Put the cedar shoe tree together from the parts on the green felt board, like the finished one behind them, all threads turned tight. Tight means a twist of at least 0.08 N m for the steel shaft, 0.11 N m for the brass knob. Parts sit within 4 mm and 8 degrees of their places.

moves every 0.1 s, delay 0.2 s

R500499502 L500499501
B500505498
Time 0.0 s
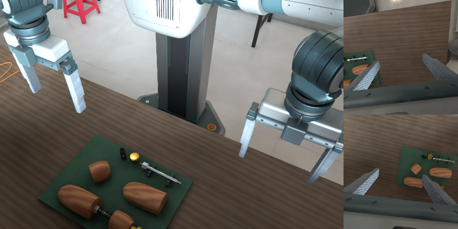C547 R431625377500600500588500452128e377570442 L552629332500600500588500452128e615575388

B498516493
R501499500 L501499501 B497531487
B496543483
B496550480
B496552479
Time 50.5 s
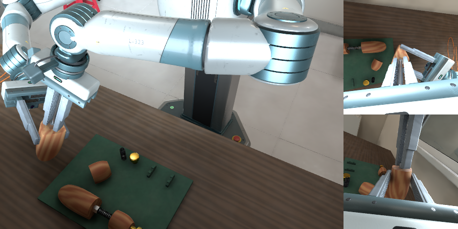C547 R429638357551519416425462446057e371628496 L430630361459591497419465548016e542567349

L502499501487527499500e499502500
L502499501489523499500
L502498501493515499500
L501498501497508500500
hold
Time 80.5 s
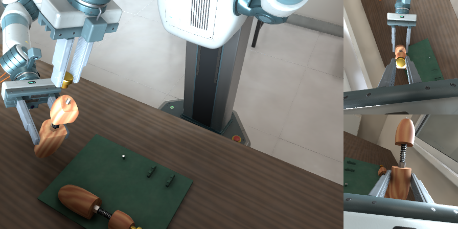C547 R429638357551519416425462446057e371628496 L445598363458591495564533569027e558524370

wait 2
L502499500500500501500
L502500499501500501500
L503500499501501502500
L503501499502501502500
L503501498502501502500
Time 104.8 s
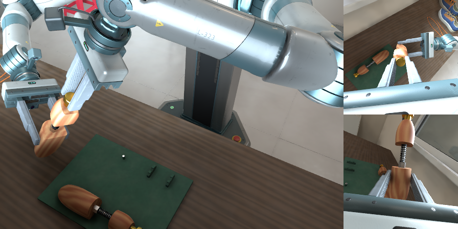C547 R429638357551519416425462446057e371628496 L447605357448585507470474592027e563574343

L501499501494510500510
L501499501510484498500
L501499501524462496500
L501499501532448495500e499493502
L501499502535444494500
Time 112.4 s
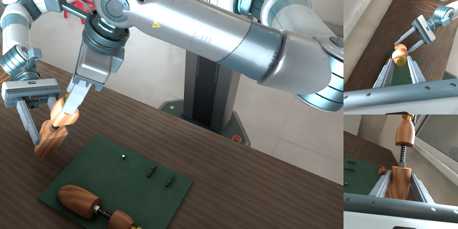C547 R429638357551519416425462446057e371628496 L447606357450586506495490599040e561574344

L501499500512460495500e491483505
L501500499512455496500
L501499500512453497500
L502499500511452498500e487480508
L502499500510451500500
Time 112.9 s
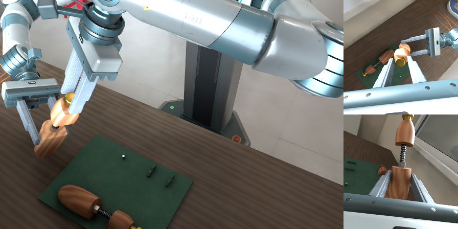C547 R429638357551519416425462446057e371628496 L447606356455589494443477579040e558566346

L502499500510451501500
L501499500509451503500e483482510
L501498499508451504500
L502498500507451505500
L502498500505454506500
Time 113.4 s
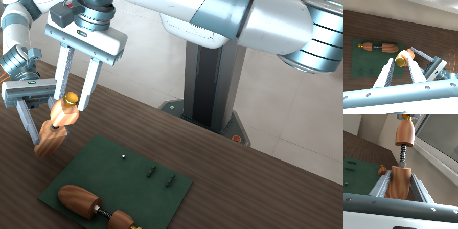C547 R429638357551519416425462446057e371628496 L447606356465591478407468516040e551557350

L502499500504458507500
L502499500503466506500e486490508
L502499500502475505500
L502498501501485503500
hold
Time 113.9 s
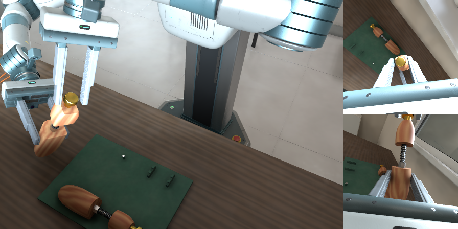C547 R429638357551519416425462446057e371628496 L447606356475591466420461455040e545552354

L501499500500497501500
L501499500
hold
hold
L502499501500501500460
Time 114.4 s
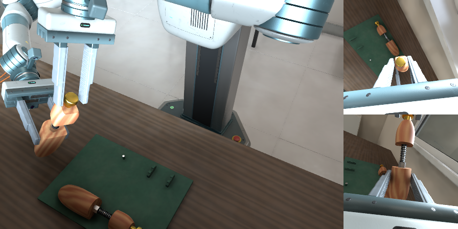C547 R429638357551519416425462446057e371628496 L447606356477590464425460447040e544551355

hold
hold
L501499501500500500500
R503499500501500501500 L503500499501500501500
R505501500504499502500 L507503497503499502500
R509504500508499505500 L514510492508499505500
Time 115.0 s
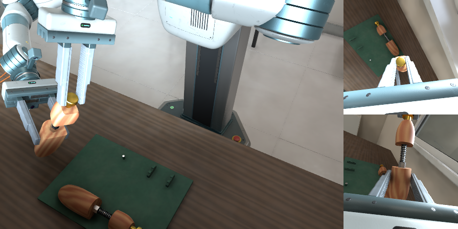C547 R429638357551519416425462446057e371627496 L448606356476590464425460447027e545552354

R514508500513498508500 L522517487513498508500
R518512499519498511500 L530526482519498511500
R521515499523497514500 L536533479523497514500
R521518500525497515500 L537540479525497516500e572558480
R520520502525496515500 L536545481526497516500
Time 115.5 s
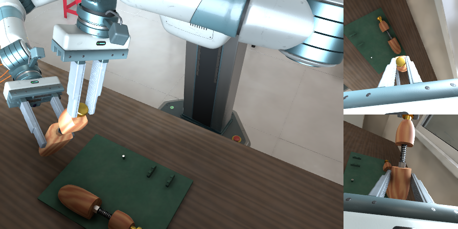C547 R433642357549540423430465438057e370612487 L455613351467592480431462439027e563565346

R519521503526497515500 L533549484527497516500
R517522504526497515500 L530552488527497516500
R516522504526497515500 L528554491527497516500
R515521504526496515500e534470443 L526555494527496516500
R514521505525497515500e538474444 L524555497526497515500e539555512
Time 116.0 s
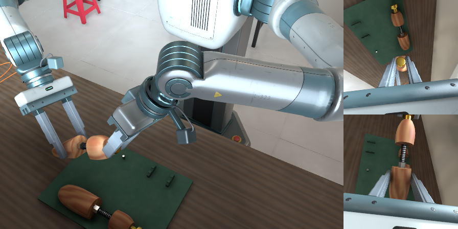C547 R441652358538578450441478422057e378596465 L470633343445582514442475422027e593593343

R513521505523497514500 L521554499524497514500
R511525505520498512500 L517553501520497512500
R508531504515498509500 L512552502516498509500
R505535503510499505500 L507549502510499505500
R502537502 L503544502505499502500
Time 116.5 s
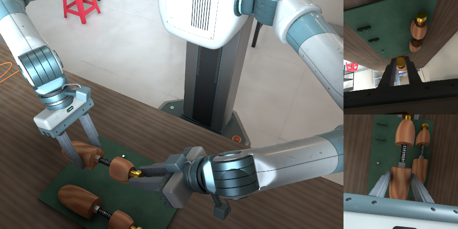C547 R447663359520597484449497414057e394589443 L480658341428558538450494414027e607616348

R500534502501500501500 L501536502e495518503
R500527502 L500528502e496512502
R500518502 L500519501e496508501
R500511501 L501511501
R500504501 L500505501
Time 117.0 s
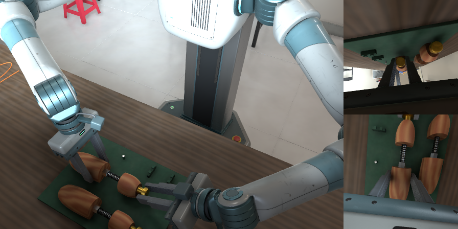C547 R448678359517598491449501414057e396597439 L481676341426553541451498413027e606625350

hold
L500501501
hold
hold
L500499501500500500500
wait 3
R500501501500500500512 L500499501500500500517
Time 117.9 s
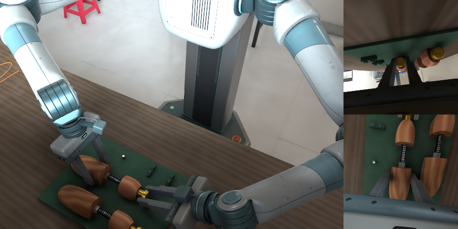C547 R448680359517598490449500414057e397597439 L481677341426553541451498413027e606626350

hold
hold
hold
R500496502 L500498501
R499493502 L502496500
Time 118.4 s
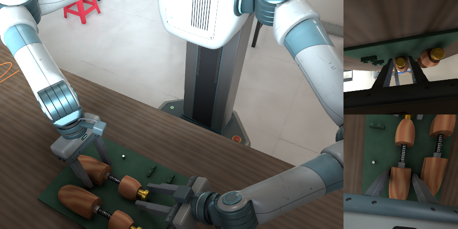C547 R448681359517598491449500414069e397597439 L481677341426553541451498413044e606626350

R499486501 L506492498
R500476501 L510484496
R500465501 L514474494
R500456502 L518463492
R500451502 L519456491500500499500e513478500
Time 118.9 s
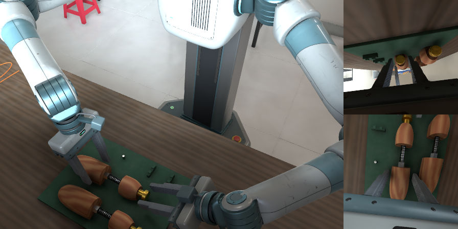C547 R448674359517598490449500414069e396593440 L484673339426553541451498413044e609624351

R500451502 L517453492e512476500
R500457501 L515458493
R500468501 L510468495500500500500
R500480501 L507479497
R500489501 L503489500
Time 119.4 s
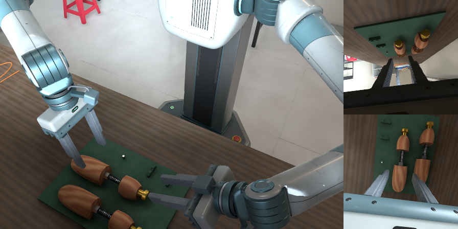C547 R448654359517598490449500414069e396583441 L491655335426553541451498413044e615615351

L501495501
hold
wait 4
R499500502 L499499502
L498499502
hold
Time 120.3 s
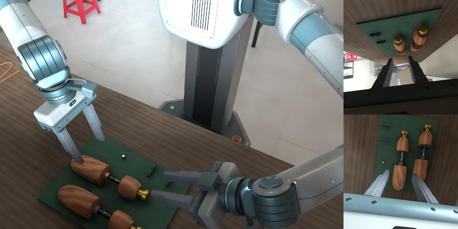C547 R448652359517598490449500414069e396582441 L492652335426553541451498413044e615614351

hold
hold
hold
hold
hold
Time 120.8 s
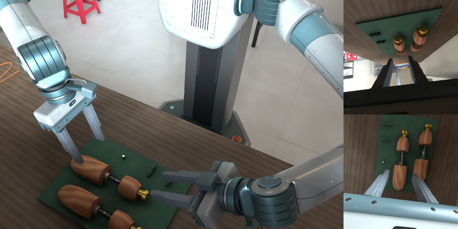C547 R448652359517598490449500414069e396582441 L492652335426553541451498413044e615614351

hold
hold
hold
hold
hold
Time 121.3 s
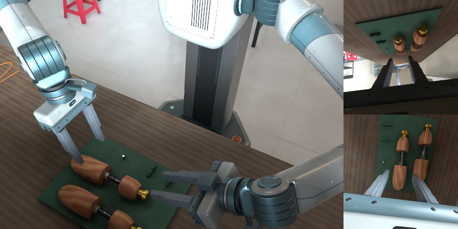C547 R448652359517598490449500414069e396582441 L492652335426553541451498413044e615614351

done
